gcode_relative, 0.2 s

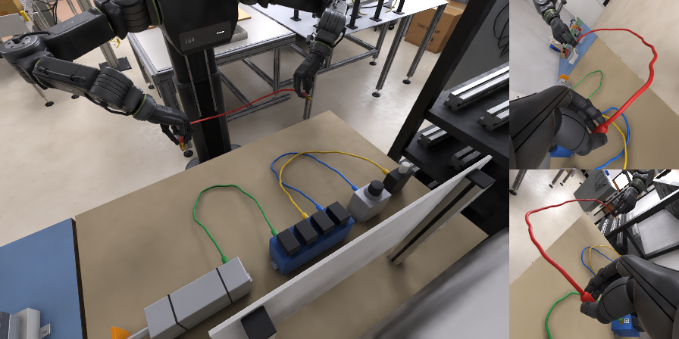R 478 -248 1039, 19 0 -98, 15 99 3, 9, tips 13 27 105, 19 49 105, 6 48 105, -8 35 48, -18 34 43. L 488 161 1040, 20 -1 -98, -10 99 -3, 9, tips 12 -26 104, 21 -48 106, 5 -48 105, -8 -35 48, -18 -35 43. Base. Camera 1022 -320 1505, -57 31 -77, 51 86 -4

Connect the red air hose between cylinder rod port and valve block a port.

T1 G91 G1 X2.0 Y7.2 Z-1.6 A-0.2 B0.1 C4.0 S0.0
T2 G91 G1 X0.9 Y-21.4 Z-1.8 A-0.2 B0.1 C-3.9 S0.0
